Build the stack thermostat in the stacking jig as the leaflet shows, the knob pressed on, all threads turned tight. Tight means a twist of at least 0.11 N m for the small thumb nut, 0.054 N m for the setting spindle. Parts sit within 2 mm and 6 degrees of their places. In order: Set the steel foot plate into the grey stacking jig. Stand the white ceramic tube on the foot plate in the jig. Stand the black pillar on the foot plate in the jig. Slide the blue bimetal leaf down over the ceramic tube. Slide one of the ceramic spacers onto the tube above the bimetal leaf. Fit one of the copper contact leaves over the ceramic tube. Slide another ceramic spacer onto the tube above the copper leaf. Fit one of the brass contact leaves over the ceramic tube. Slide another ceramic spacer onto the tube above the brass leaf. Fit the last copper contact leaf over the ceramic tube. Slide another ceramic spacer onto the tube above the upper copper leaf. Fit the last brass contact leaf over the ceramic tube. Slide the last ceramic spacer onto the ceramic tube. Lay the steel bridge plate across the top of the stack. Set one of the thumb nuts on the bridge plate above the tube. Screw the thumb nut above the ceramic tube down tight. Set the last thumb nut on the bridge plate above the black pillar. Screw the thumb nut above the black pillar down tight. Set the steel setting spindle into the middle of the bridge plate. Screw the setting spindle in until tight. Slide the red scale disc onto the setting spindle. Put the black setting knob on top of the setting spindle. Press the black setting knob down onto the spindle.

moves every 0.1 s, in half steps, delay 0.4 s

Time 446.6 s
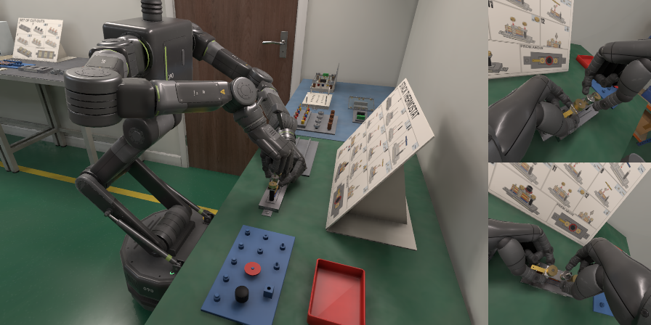C530 R519604414499600500596501471012t514528625i515565626m507544568r490541559l478540555e425544385 L522614421446547430421501561005t516468624i516438625m507456566r490458558l478459553e510582546

R499496502501424498500t501505500i500496500m499499504r500499503
R500498503500448500500t500507500i500493500
R499500504t500507500i500493500
R498500503498494499500t500501499i501493499
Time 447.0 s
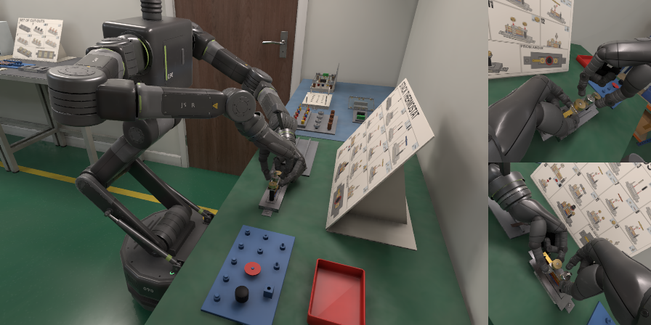C530 R519604414500600500596500527012t514528625i515566626m507544571r490541564l479539558e423544385 L522614421446547430421500561005t516468624i516438625m507456566r490458558l478459553e510582546

R498500503498504499500t501507498r500500499
R499500502500530500500t501510497i501493498m500500497r500500497l500501498
R499498502500558500500l501500497
R498498503500576500500t501509498m500500497r500500497l501500497
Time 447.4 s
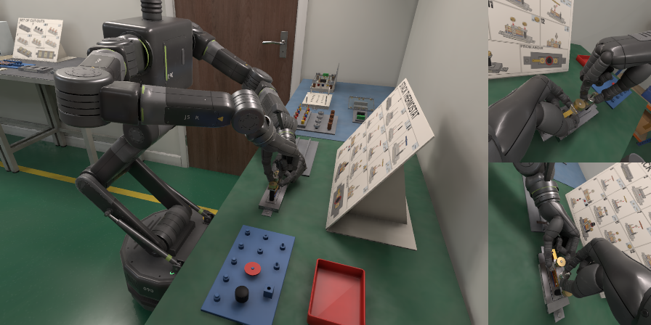C530 R520604414500600500584500554006t515531626i515560626m506543574r491540566l479539560e425545385 L522614421446547430421500561005t516468624i516438625m507456566r490458558l478459553e510582546

R498498503500582500500m500500497r500500497l501500498e491504499
R498500503500588500500
R500498503500592500500m500500497r499501498l500501498
R500498503500600500500
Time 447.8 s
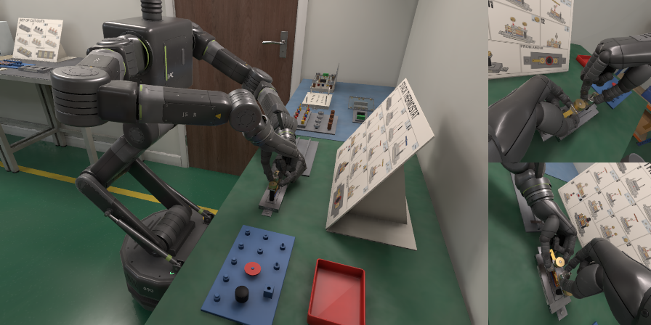C530 R519604413500600500594500533005t514532625i516560626m506543572r491540564l479539557e423543385 L522614421446547430421500561005t516467624i516438625m507456566r490458558l478459553e510582546

R500498503500612500500t503508498m500500497r500501498e570502516
R500498503498622499500
R500498503498632499500
R499498504500610500500t501504499i500497499m500501500e594504538 Lt499495499i500505499
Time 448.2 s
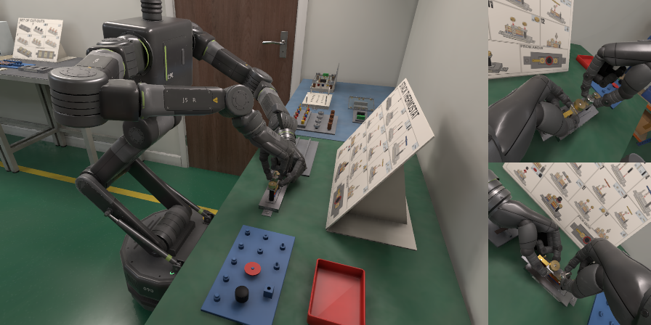C530 R519605414500600500599500484005t514532625i515560626m506544569r490540561l479540555e424545385 L522614421446547430421500561005t516468624i516438625m507456566r490458558l478459553e510582546

R499498504499562502500t499500500i501500500m500500501r500500501
Rt500499500i500501500
R496500502499504502500t501498500i500501500
Rt501498500i499502500
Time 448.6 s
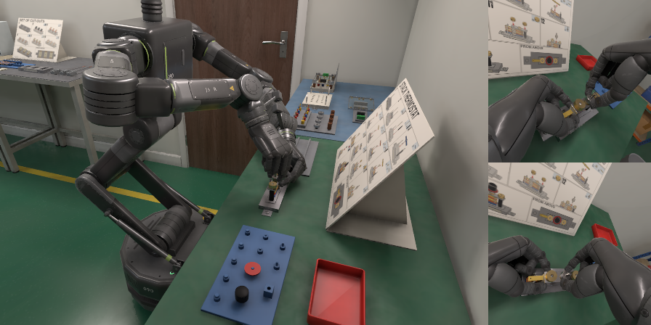C530 R520604413501600500551500414005t514532625i515560626m506544566r490541559l479540554e443546391 L522614421446547430421500561005t516467624i516438625m507456566r490458558l478459553e510582546

Rt500497500i499503500
Rt500497499i499505499m500500502r500500502l500500502
Rt501499499i500503499m500499504r499500503l500500503
Rr499500503
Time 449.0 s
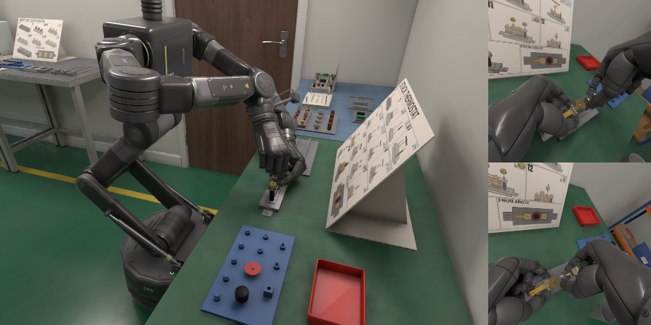C530 R519605413501600500536499407008t513530625i516562626m506544567r491541560l479540554e446546392 L522614421446547430421501561006t515468624i515439625m507456566r490458558l478459553e510582545

Rm500499503l500500502
Rm500500502r500500502
Rm500500502r500500502l500500501
Ri500499500m500501502
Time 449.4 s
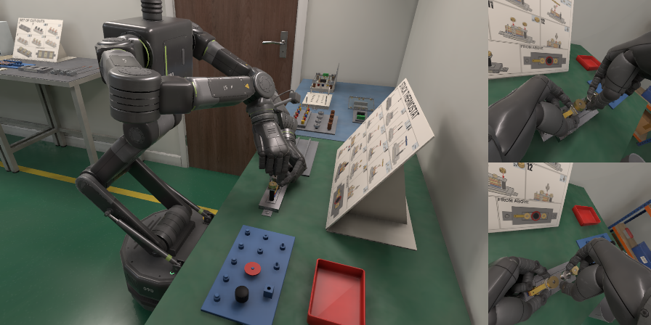C530 R519605414501600500536500407012t514528624i515566625m506543570r490541562l479540557e446546392 L522614421446547430421500561006t515468624i515439625m507456566r490458558l478459553e510582546

Rr500500501l500499501
hold
R500496503500494500500
R500496503500462500500l501500501
R499496502500424500500
R497498500500400500500
R497498500500396500500e412496471
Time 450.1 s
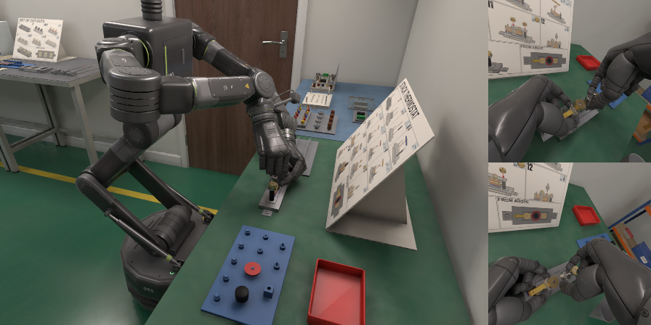C530 R519605414500600500536500407011t514528624i515565625m506543574r490541565l478539559e446546392 L522614421446547430421500561006t515468624i515439625m507456566r490458558l478459553e510582545

R499498502500394500500
R500496503500394500500
R500496503500402500500e455490490
R500496503501410498500
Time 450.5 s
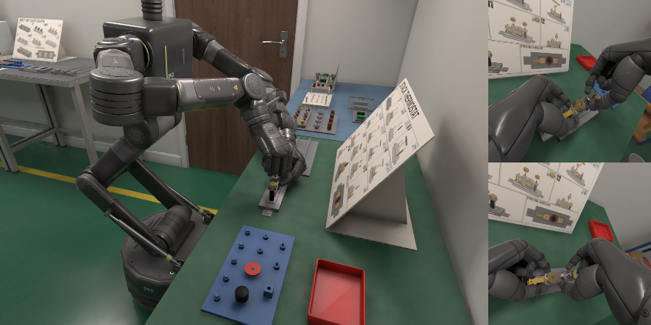C530 R519605414500600500569500427011t514528624i515565625m506543574r490541566l479539560e436546388 L522614421446547430421500561006t515468624i515439625m507456566r490458558l478459553e510582545

R500496500501432496500t501504500i500495500
R500496500501462496500
R499498502i500495500
R499498504500498500500t500498500i501495500
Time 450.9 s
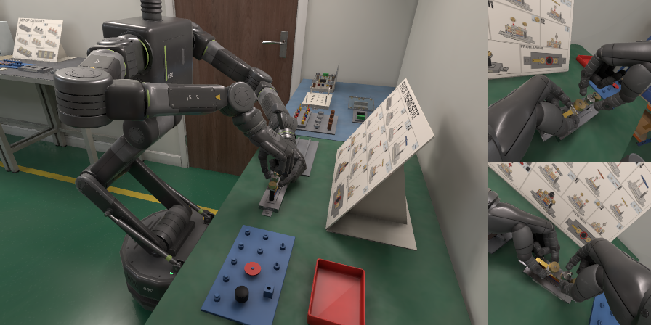C530 R519605414499600499600501494011t514528624i515565625m506543574r490541566l479539560e424544385 L522614421446547430421500561005t515468624i515439625m507456566r490458558l478459553e510582546

R498500503499516502500t500502500i501497499
R498500503500546503500t500507498i501494497m500500498r500500498l500500498
R498500503500572500500t501508498m500500497r500500497e513494502
R499498502500582500500t501507498i501493498m500500497r500500497l501500497 Lt501494499
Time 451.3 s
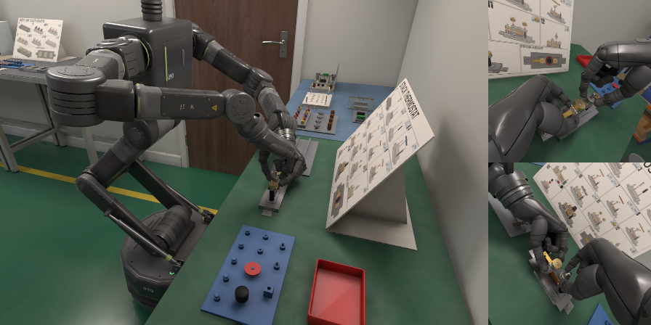C530 R520605414501600500598499517007t515530624i515561626m506543574r490541566l479539560e422544385 L522614421446547430421500561006t515468624i515439625m507456566r490458558l478459553e511582546

R500496503498586499500m500500497r500500497
R500498503498586499500t502506499m500500497r500500497l501501498
R500496503498570499500t501503499i500497499m500500499r500500499l500500499
R499496502500540500500t500501500i500501500m500500502r500500502l500500501
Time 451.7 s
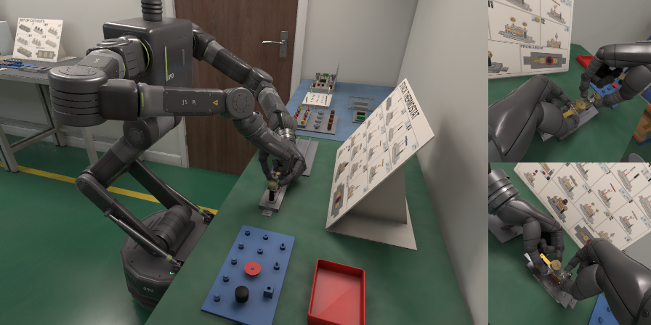C530 R519605414500600500599500486005t514532624i516560625m506544572r490541564l479539558e425543385 L522614421446547430421500561006t515468624i515439625m507456566r490458558l478459553e510582546

R499496502500490500500t500499500m500500502r500500502
R499496502500436500500i500502500e452492488
R498496503500404500500t501499500
R499494502500402500500e453486490
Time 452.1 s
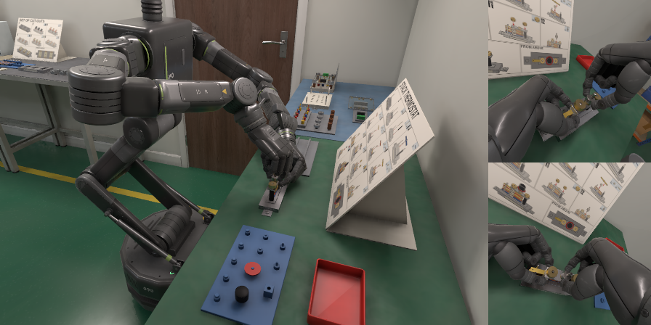C530 R520605414500600500580500441006t514531624i516560625m506544570r490540561l479540556e433544387 L522614421446547430421500561006t516468625i515439625m507456566r490458558l478459553e510582546

R499496502500408500500
R502496501501426498500t501504500i500496500m500500503r500500503l500499503
R500498503501456498500
R499498502t500499500i500496500l500500502
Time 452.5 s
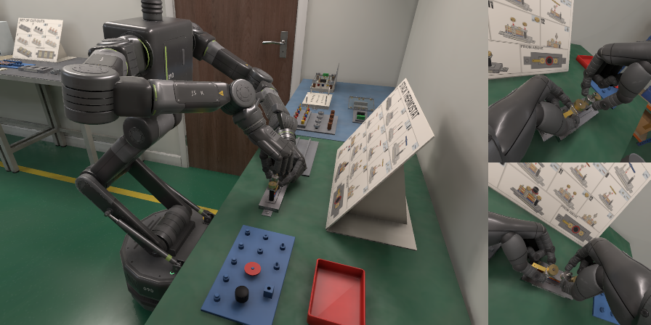C530 R519605414500600500595500468008t514530624i516562625m506544571r490541563l479540557e427543386 L522614421446547430421501561006t516468625i515439625m507456566r490458558l478459553e510582546

Rt500503499i500498499
R499500502500512500500t500508498i501494498m500500497r500500498l501501498
R499500502500540500500r500500497e500510500
R498500503500568500500t500508498m500500497r500500497l501500497
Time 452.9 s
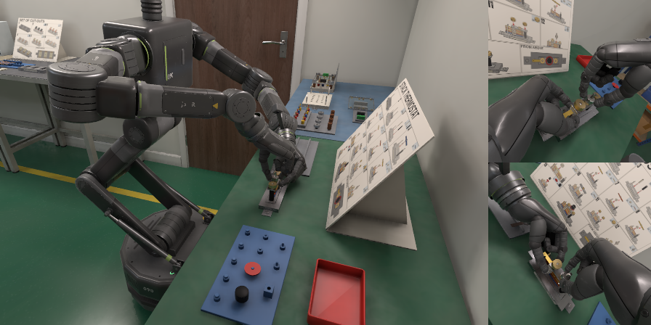C530 R520605414500600500598500517007t515530625i516560626m506544574r490540566l479539560e423542385 L522614421446547430421500561006t516468625i515439625m507456566r490458558l478459553e510582546

R499498502500582500500m500500497r500500497
R499498502498584499500i500494498m500500497r500500497l500500498
R499498502498586499500m500500497r500500497l500500498
R499498502498574499500
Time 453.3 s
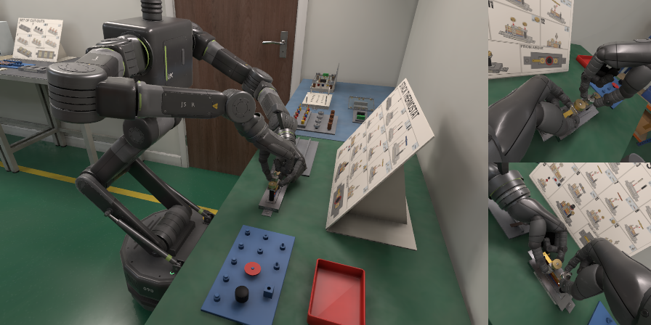C530 R519605414500600500600500502006t515531624i516560625m506544571r490541564l479540558e423544385 L522614421446547430421501561006t516468625i515439625m507456566r490458558l478459553e510582546

R499498502500546500500i501493498m500500497r500501498l500501498
hold
R499498502500504500500
Rt502506499m500500498r499501498l500501498e504492501
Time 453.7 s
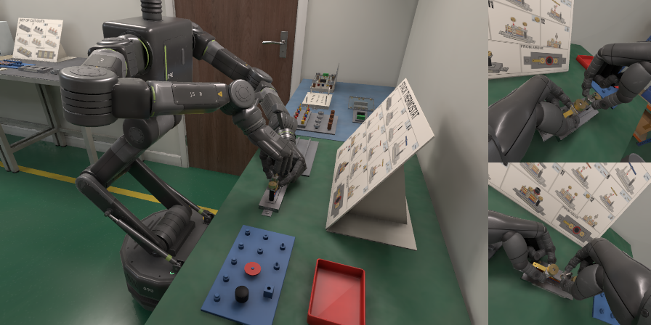C530 R519605414500600500587500450006t514532624i516560625m507544568r490540560l479539555e431545387 L522614421446547430421500561006t516468625i515439625m507456566r490458558l478459553e510582545

hold
hold
hold
Rt501505499i501496499m500500501r500500501l501500501
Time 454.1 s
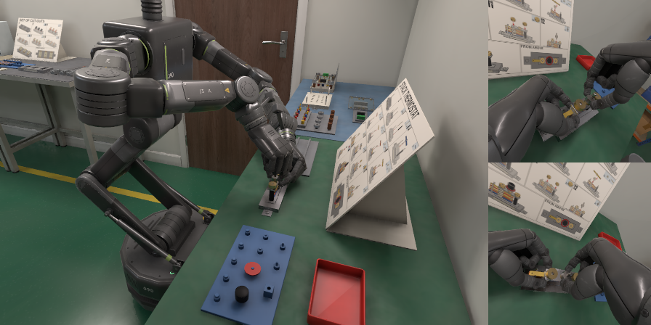C530 R519605414500600500579500438006t514531624i516560625m507544565r490541559l479541553e433545387 L522614421446547430421500561006t516468625i515439625m507456566r490458558l478459553e510582546

Rt500503499i500497499
Rt500501500i500499500l500500501
R499496502t500499500i499500500m500500499r500500499l500500499
Ri500501500
Rt500498500i500501500
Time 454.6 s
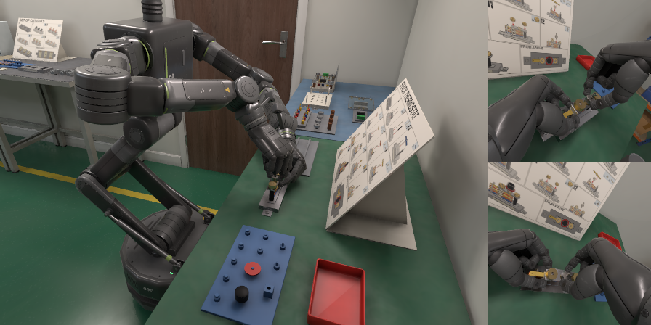C530 R519605414500600500579500438006t515531624i516560625m507544564r490542557l478541552e433544387 L522614421446547430421501561006t516468625i515439625m507456566r490458558l478459553e511582546

R499496502500496500500t500498500i500502500
R500496503500490500500t500496500i499505500m500500501
R500496503500484500500t500496500i499507500m500499505r500499504l500499504
R498496503500482500500m500499504
R498496503500482500500i500503500l500499502
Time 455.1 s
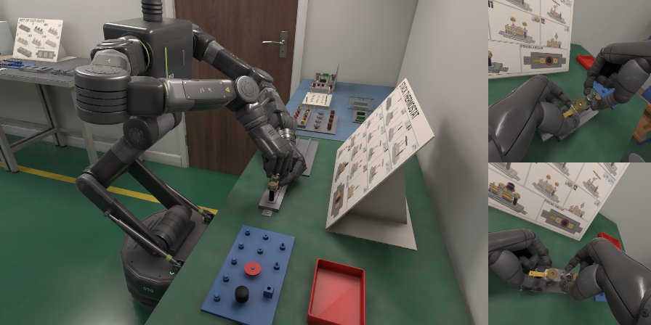C530 R519605413500600500579500439010t515529624i515562626m507544564r490542557l478541552e433544387 L522614421446547430421500561006t516468625i515439625m507456566r490458558l478459553e511582546

R498496503500482500500m500499504r500500502l501498503
R499496502500480500500r500500502
R499496502500482500500r500500502l501500504
R499496502500482500500m499500502r500500502l501500502 Lt499494498
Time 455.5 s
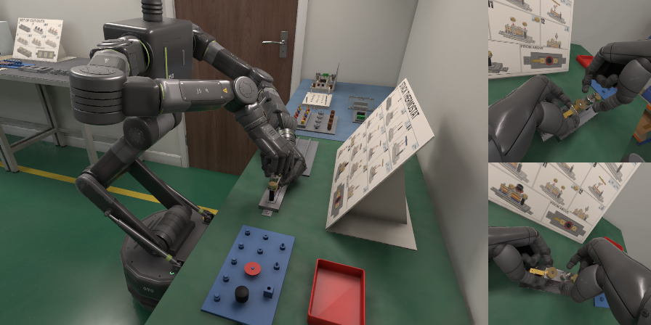C530 R519604414500600500585500448016t514525624i515569626m507543568r490541561l478540555e430544386 L522614421446547430421501561006t516468625i515439625m507456566r490458558l478459553e511582546

R499496502498482499500r500500502
R499496502500482500500m500501502r500500502
R499496502500484500500r500500502
R499496502500488500500
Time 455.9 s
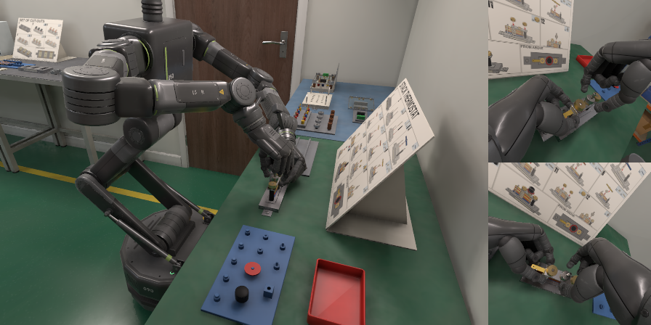C530 R519604414500600500591500459016t514525624i515569626m507542572r490541564l479539559e428544386 L522614421446547430421501561006t515468625i515439625m507456566r490458558l478459553e511582546

hold
hold
hold
Rt501499500i500501500
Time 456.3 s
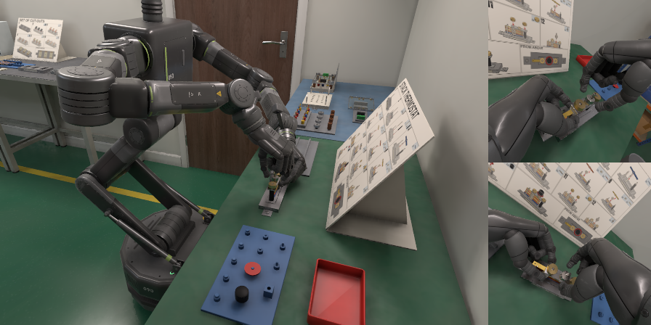C530 R519604413500600500595500469017t514525624i515570626m507543574r490540566l479539559e426544386 L522614421446547430421500561005t515468624i515439625m507456566r490458558l478459553e511582546

Rt500493501i501508501m499501508
Rt500481502i503520502m498508528
Rt500471500i506528500m497535546
Rt501472497i507523498m499556539
Ri506515497m501551520
Rm503527503
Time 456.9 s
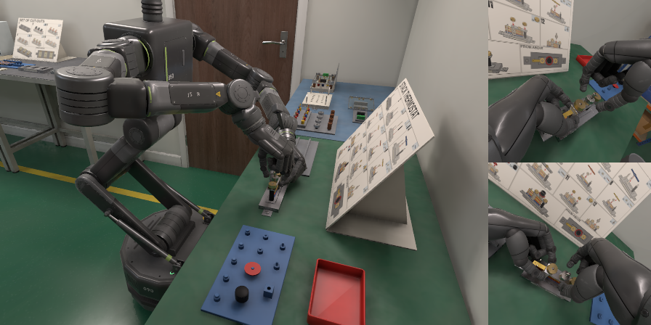C530 R519604413500600500595500469024t515520625i516575627m506543580r490540566l479539559e426544385 L522614421446547430421500561005t515468624i515439625m507456566r490458558l478459553e511582546

Rt500497499m502511499
hold
Rm500503500
Rt500504501i500498500m500498500
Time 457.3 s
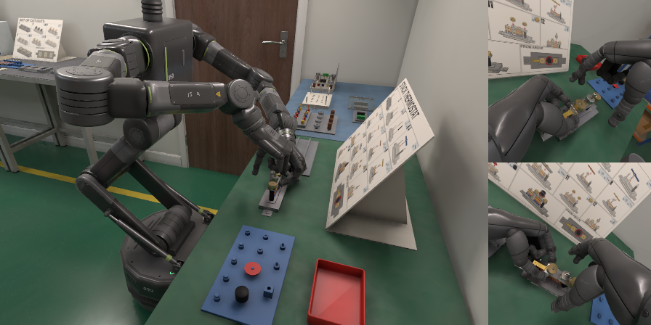C530 R519604413500600500595500469096t515490623i523604625m505600626r490540566l479539559e426544385 L522614421446547430421500561005t515468624i515439625m507456566r490458558l478459553e511582546

Rt500512502i500493501m500492501
Rt500517501i500489500m500487500
R500498503500498500500t500514500m500488500
R500498503500496500500t500511500i500496498m500489500
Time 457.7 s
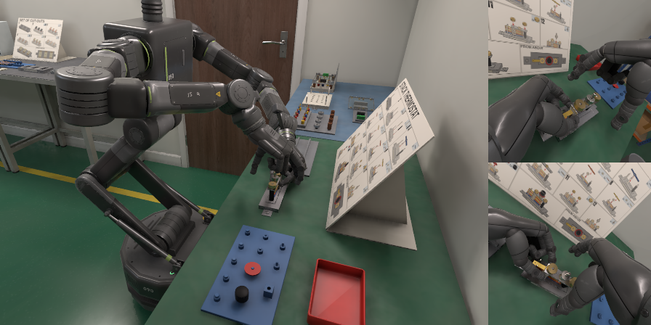C530 R519604413500600500595500469096t515488623i524605625m506606625r490540566l479539559e426544385 L522614421446547430421500561005t515468624i515439625m507456566r490458558l478459553e511582546

R498498503500494500500t500511500i500494499m500488500
R498498503500494500500t500514500i500488500m500488500
R498498503500494500500t500512500i500488500m500488500
R499498502500494500500t500510500i500488500m500488500
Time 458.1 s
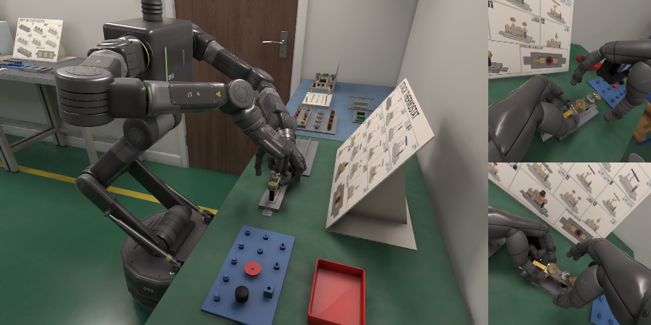C530 R519604413500600500595500470071t515506624i524592626m506592625r490540566l479539559e426544385 L522614421446547430421500561005t515468624i515439625m507456566r490458558l478459553e511582546

R499498502t500509500i500488500m500488500
R499498502500496500500t500502500i500488500m500495500
R498498503500494500500t500503500i500495500m500495500
R499498502500494500500t500499500m500499500
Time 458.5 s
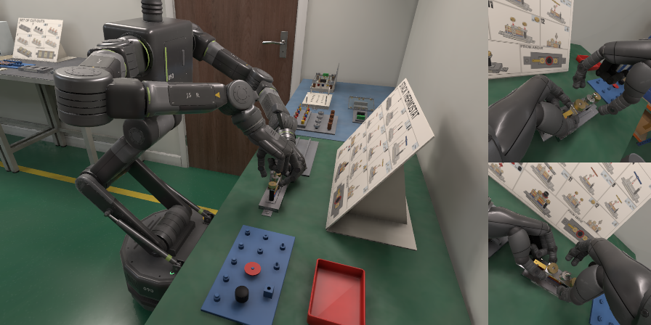C530 R519604414500600500597500474042t515521624i524579625m506576625r490540566l479539559e425544385 L522614421446547430421500561005t515468624i515439625m507456566r490458558l478459553e511582546

R499498502500494500500t500505499i500499499m500497499r500500499l500501499
R500498503500494500500t500502500i500497500m500499500r500499500l500501500
Rt500503499i500498500m500498499r500500499
R498498503498496499500t500499500i500501500m500500501r500500501
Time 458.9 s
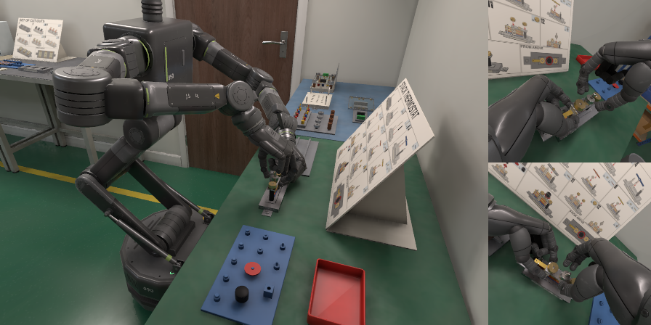C530 R519604414500600500597500477026t515526625i524568625m506567625r490540566l479539559e425544385 L522614421446547430421500561005t515468624i515439625m507456566r490458558l478459553e511582546

R498500503498494499500i500500501
R499500502500494500500i500499500
R499498502500494500500
R499498502500496500500m500499499
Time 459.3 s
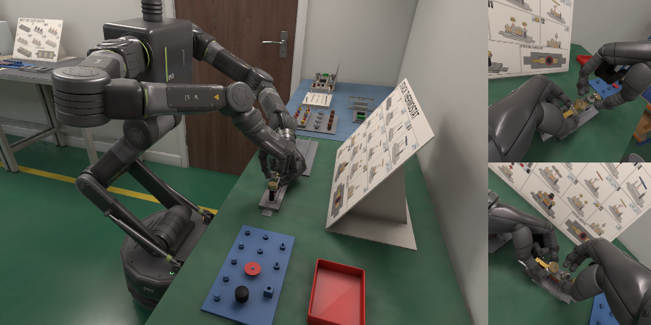C530 R519604414500600500598500480021t515529624i524566625m506565625r490540565l479540559e424544385 L522614421446547430421500561005t515468624i515439625m507456566r490458558l478459553e511582546

R499498502500496500500
R499498502500496500500
hold
Lt501494499
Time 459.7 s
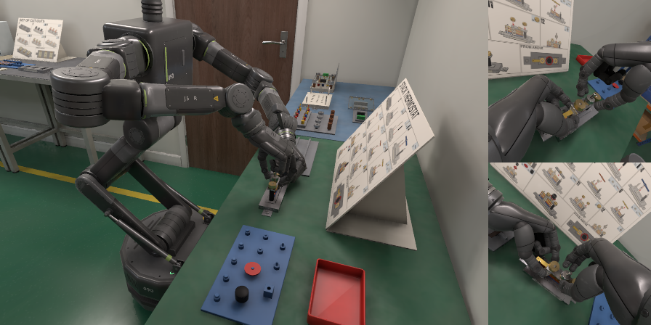C530 R519605414500600500599500484022t515528624i524565625m506566626r490540566l479540559e424545385 L522614421446547430421500561005t515468624i515439625m507456566r490458558l478459553e511582546

hold
hold
R499498502500490500500
R499498502500480500500
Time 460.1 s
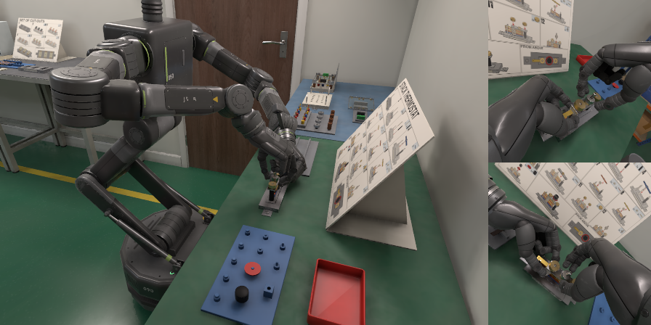C530 R519605414500600500599500486022t515528624i524565625m506565625r490540566l479540559e424545385 L522614421446547430421500561006t515468624i515439625m507456566r490458558l478459553e511582546

R499498502500472500500e493492500
R499498504500472500500t500502500i500498500m500498500
R500498503500480500500t500504500i500496500m500496500
R498502503i500496500m500496500
Rt500504500i500496500m500496500
